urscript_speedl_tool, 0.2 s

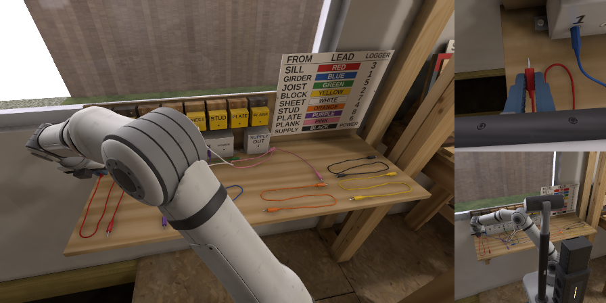R -412 457 481, -8 87 49, 99 0 16, 11. Base. Head -9 38. Camera 514, 0 61 79, 100 0 0

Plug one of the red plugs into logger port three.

speedl(in_tool([0.027, 0.193, -0.110, 0.01, 0.01, 0.00]), a=5)
rq_move(255)
set_base([0.000, 0.000, 0.00])
set_head([0.00, 0.00])
